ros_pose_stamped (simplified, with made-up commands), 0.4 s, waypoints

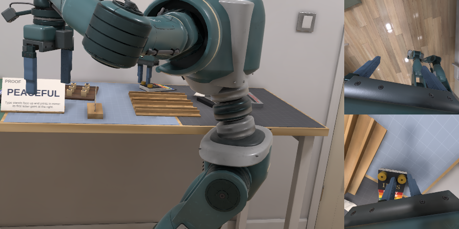R 447 -563 856, 0 0 -100, 98 -20 0, 30. L 276 366 1044, 0 0 -100, 0 -100 0, 110. Base. Camera -255 1132 1264, 30 -91 -29, -94 -34 8
right_pose: {position: {x: 0.4473, y: -0.5629, z: 0.8565}, orientation: {x: -0.776, y: -0.631, z: 0.000, w: 0.002}}
right_gripper: {position: 0.0304}
left_pose: {position: {x: 0.2761, y: 0.3660, z: 1.0438}, orientation: {x: -1.000, y: 0.000, z: 0.000, w: 0.000}}
left_gripper: {position: 0.1100}
base: {forward: 0.0000, left: 0.0000, turn_left: 0.000}

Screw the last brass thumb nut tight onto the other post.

right_pose: {position: {x: 0.4473, y: -0.5636, z: 0.8567}, orientation: {x: -0.407, y: -0.914, z: 0.000, w: 0.002}}
